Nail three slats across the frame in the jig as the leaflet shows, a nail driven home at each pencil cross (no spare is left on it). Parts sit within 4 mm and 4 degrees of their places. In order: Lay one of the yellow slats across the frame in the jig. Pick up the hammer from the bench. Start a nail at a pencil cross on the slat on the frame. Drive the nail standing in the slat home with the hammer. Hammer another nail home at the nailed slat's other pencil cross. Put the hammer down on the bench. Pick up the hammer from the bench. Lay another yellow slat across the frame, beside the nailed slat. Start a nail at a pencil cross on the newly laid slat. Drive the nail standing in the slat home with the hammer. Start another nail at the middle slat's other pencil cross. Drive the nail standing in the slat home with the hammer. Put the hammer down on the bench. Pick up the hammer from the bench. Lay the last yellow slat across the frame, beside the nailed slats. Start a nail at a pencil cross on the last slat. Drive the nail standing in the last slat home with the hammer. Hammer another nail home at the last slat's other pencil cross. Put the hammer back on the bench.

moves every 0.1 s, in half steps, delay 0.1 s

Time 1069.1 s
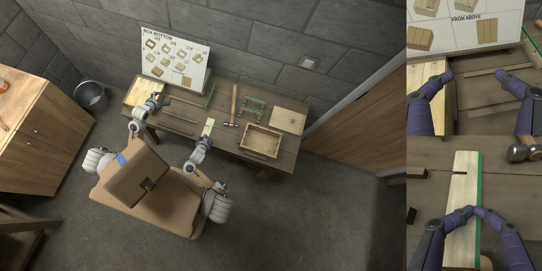C572 R499841359523570567594500467000t500493646i500504646e512811273 L436804412539557572588500453059t500538646i500462646e396810317

R493500478
R493500478
R491500475
R494500480
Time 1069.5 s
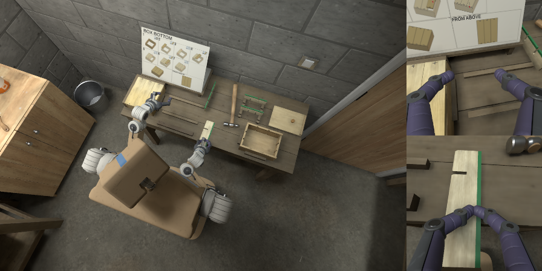C572 R497841354524571567594500466000t500493646i500504646e504812266 L436804413539557572588500453059t500538646i500462646e396810317

R498500489
hold
hold
R501498496e486498491 L500496498
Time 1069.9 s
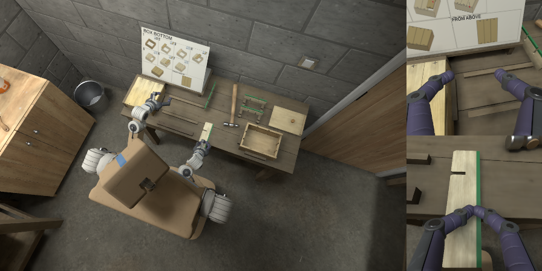C572 R497841352524571567594500466000t500493646i500504646e502812263 L436804412539557572588500453059t500538646i500462646e396810317

R501490496e480490487 L500488498e500492502
R500478498e489478493 L500476498e500480502
R500466498e498468500 L501466496e500468500
R500462498e502464500 L501462496e500464500
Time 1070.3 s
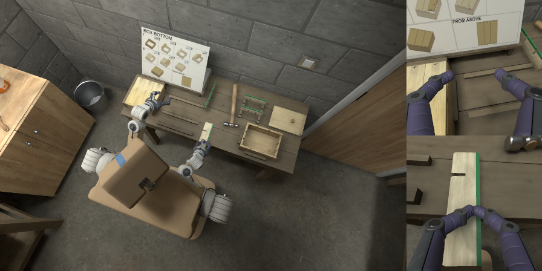C572 R497839352524571566594500466000t500493646i500504646e499810262 L436802413539557572588500453059t500538646i500462646e396808318

R500466498e502466500 L500466498e498466500
R500478498e502478500 L500478498e498478502
hold
hold
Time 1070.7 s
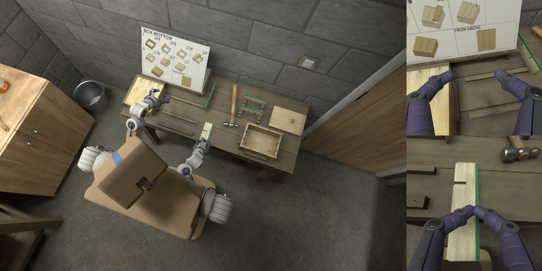C572 R497833352524571566594500466000t500493646i500504646e500803261 L436796412539557572588500453059t500538646i500462646e396801317

Rt500508496i500487493
Rt500502499i500496498
Rt500501498
R503498497503500505500t500501499i500497499
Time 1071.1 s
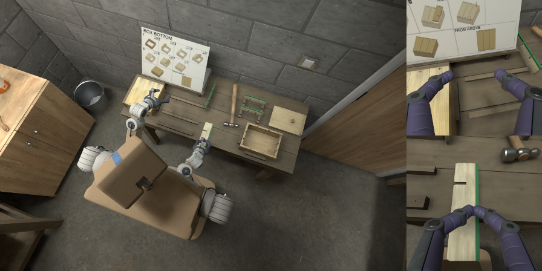C572 R497833352524571566594500466000t500492646i500505647e500803261 L436796412539557572588500453059t500538646i500462646e396801317

R508498492509502516500t500495500i500504500e521506464
R513498487515504526500t500487500i500515500e539508439
R516496483518504531500t500483500i500520500e563506432
R516496483520502531500t500487500e579502432
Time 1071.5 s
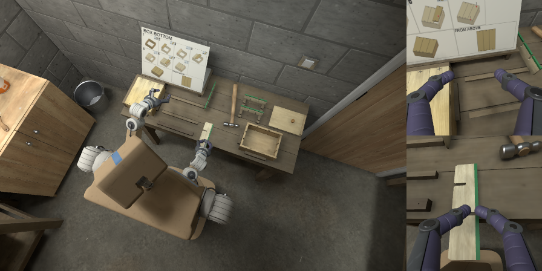C572 R498833351516568571592515465011t500484646i500511646e504804255 L436795412539557572588500453059t500538646i500462646e396801317

R516498485520502531500
R514498485519502533500
R512498484519502533500
R510500484519502533500t500501500
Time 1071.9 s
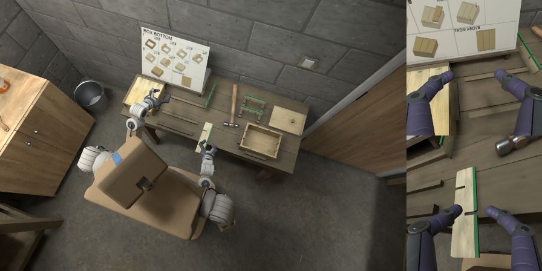C572 R502833348503560580585541466034t500474646i500525647e520803241 L436795412539557572588500453059t500538646i500462646e396801317

R510500484519502533500i500499500
R510502484519502533500
R507504485517502533500
R506502485517502533500
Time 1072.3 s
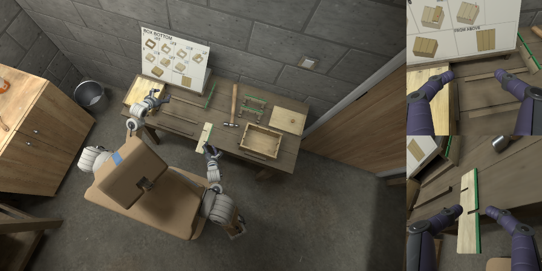C572 R504833345490547588570566473033t500475646i500524647e534798231 L436795412539557572588500453059t500538646i500462646e396801317

R506504483517502533500
R504508482515502532500
R501512480515500534500
R497514477515500534500
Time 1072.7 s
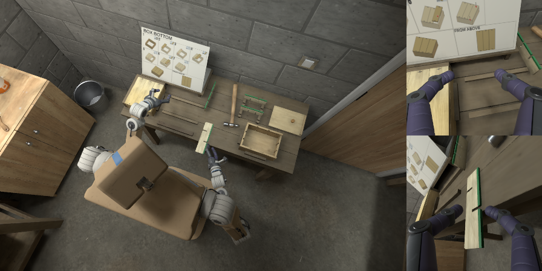C572 R504835342482534592553582480032t500475646i500524647e537795227 L436795412539557572588500453059t500538646i500462646e396801317

R491516477513500534500e474502480
R489518477513500534500e438510476
R489518477513500532500e424514481
R489520475513500534500e430514492
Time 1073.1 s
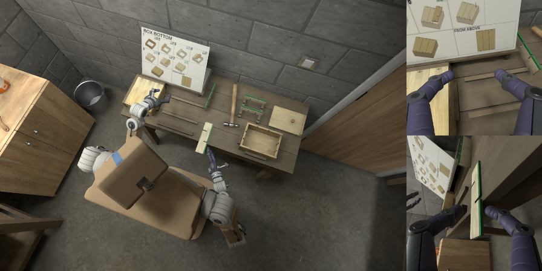C572 R503838337475520595530595488032t500475646i500524647e531795223 L436795412539557572588500453059t500538646i500462646e396801318

R491518477513500534500e445514506
R489516483513500532500e459514517
R485516494510500527500e473514529
R484514509508500520500e482516535
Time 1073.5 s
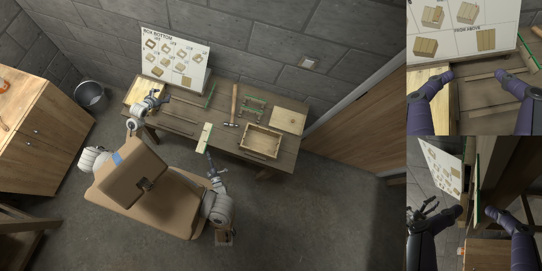C572 R501842333472504596506600498032t500475646i500524647e519798223 L436795412539557572588500453059t500538646i500462646e396801318

R480512524e481516539
R481506530e482514535
R489500520e489506520
Re498502508
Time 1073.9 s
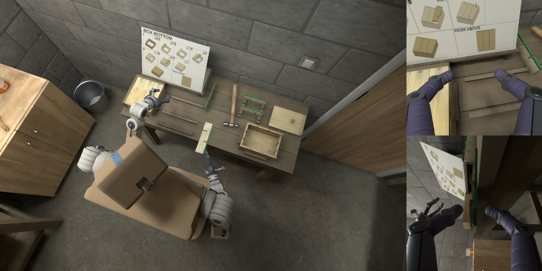C572 R497845338472500596500600500032t500475646i500524647e514801230 L436795412539557572588500453059t500538646i500462646e396801318

hold
hold
R496498509
R491498521
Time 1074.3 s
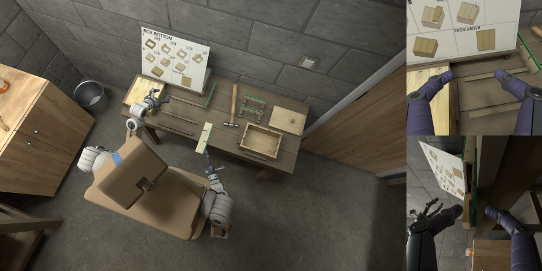C572 R497845338472500596500600500032t500475646i500524647e514801231 L436795412539557572588500453059t500538646i500462646e396801317

R490498524e486508524
R492496525e484508525
R490496524e488506526
R491498523e491506523
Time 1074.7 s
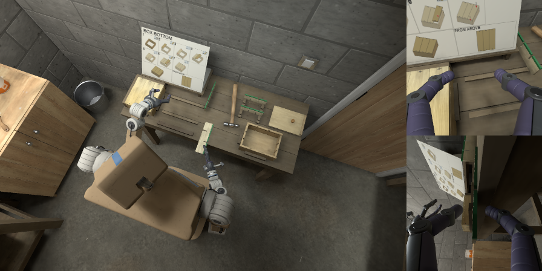C572 R495845344472500596500600500032t500475646i500524647e512803236 L436795412539557572588500453059t500538646i500462646e396801318

R494498515e494504517
Re499502506
hold
hold
Rt500504500i500495500
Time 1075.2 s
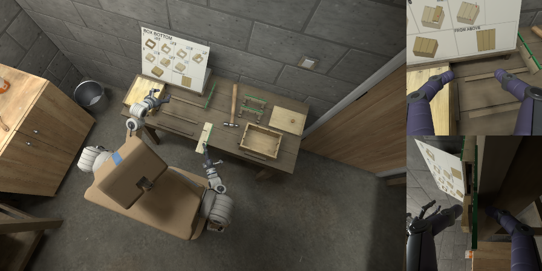C572 R494845347472500596500600500032t500475646i500524647e510803239 L436795412539557572588500453059t500538646i500462646e396801317

hold
Rt500504500i500495500
Rt500504500i500495500
Rt500504500i500495500
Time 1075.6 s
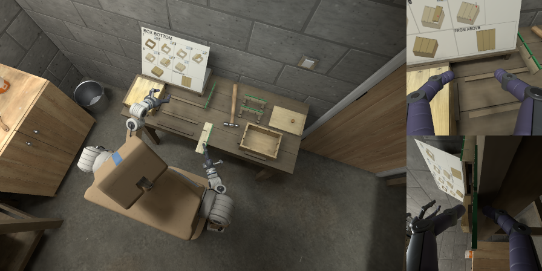C572 R494845347472500596500600500024t500479646i500519647e510803238 L436795412539557572588500453059t500538646i500462646e396801318

Rt500504500i500495500
Rt500504500i500495500
Rt500504500i500495500
Rt500504500i500495500
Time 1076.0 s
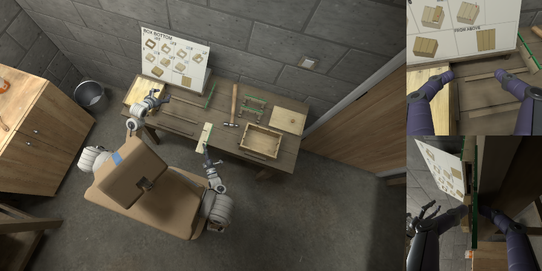C572 R494845347472500596500600500013t500484646i500514647e510803238 L436795412539557572588500453059t500538646i500462646e396801318

Rt500504500i500495500
Rt500504500i500495500
Rt500504500i500495500
Rt500502500i500499500
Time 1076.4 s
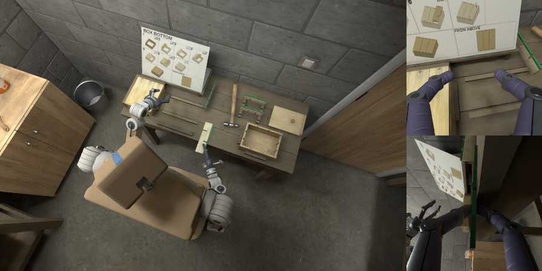C572 R494845347472500596500600500004t500489646i500509647e510803238 L436795412539557572588500453059t500538646i500462646e396801318

Rt500509495i500484492
Rt500519489i500470481
Rt500526484i500461472
Ri500463473
hold
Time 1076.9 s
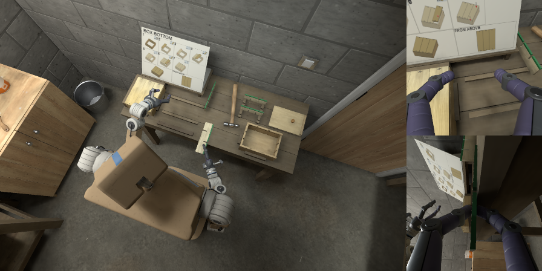C572 R494845347472500596500600500000t500491645i500507646e510803238 L436795412539557572588500453059t500538646i500462646e396801318

hold
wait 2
Re511500498
hold
R498492498498500489500
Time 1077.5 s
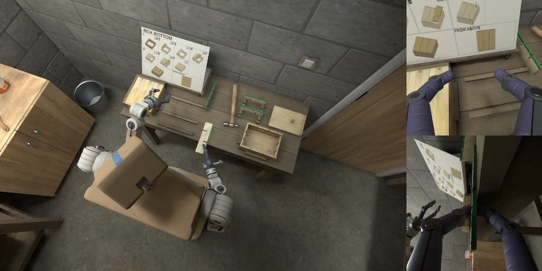C572 R494845347472500596500600500000t500491645i500507646e511803238 L436795412539557572588500453059t500538646i500462646e396801318

R498484498493502476500
R498478498489504469500
R498478498487504466500e470490469
R498478498488504464500
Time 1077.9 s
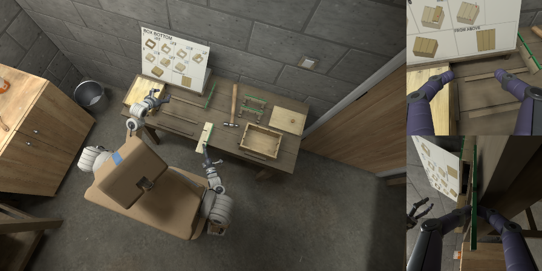C572 R494843347474509596515599495000t500491645i500507646e510802233 L436795412539557572588500453059t500538646i500462646e396801318

R500480500488502464500
R500480500487500466500
R500480500487500466500
R498482500489500467500
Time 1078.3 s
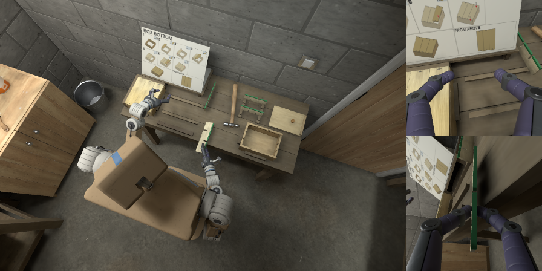C572 R494839347480525595540590485000t500491645i500507646e505800228 L436795412539557572588500453059t500538646i500462646e396801318

R498484502489500467500
R500484508488500464500
R501486513488502464500e480502514
R503488521487502466500e482504525
